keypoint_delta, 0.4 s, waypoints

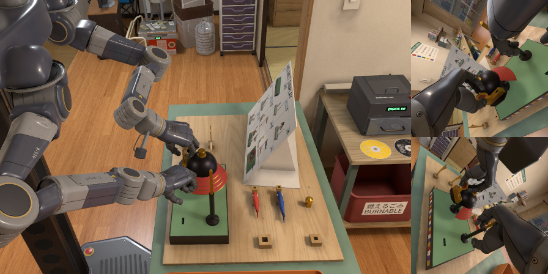R -84 784 716, 31 94 12, 56 -28 78, 32, tips 15 23 124, 24 70 125, 6 70 125, -10 41 66, -21 39 60. L -92 767 870, 6 93 36, -100 5 5, 18, tips 15 -30 125, 24 -63 125, 6 -63 126, -10 -40 66, -21 -39 60. Base. Camera 975, -2 63 78, 100 3 0

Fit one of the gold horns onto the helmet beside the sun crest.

R500500500497501496502499503t500500500i500500500m500500500r500500499l500500500 L503451511501503493501503493t500501500i500499500m500500500l500500500 B500500500
